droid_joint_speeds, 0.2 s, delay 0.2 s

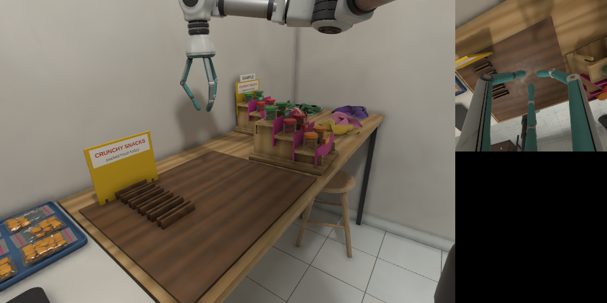R joints 83 45 -72 69 -101 99 -15, 634 -293 232, 1 -1 -100, -80 -60 0, 29, tips 0 -21 200, 18 10 199, -18 10 199. Torso joints 414. Base. Camera 89 233 370, 62 -70 -36, -76 -64 -6

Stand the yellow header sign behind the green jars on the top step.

[0.05, -0.55, -0.01, -0.49, -0.09, -0.05, 0.61, 0.83, 0.000, 0.000, 0.000, 0.000, 0.000, 0.000, 0.000, 0.000, 0.000, 0.000, 0.000, 0.000, 0.00]
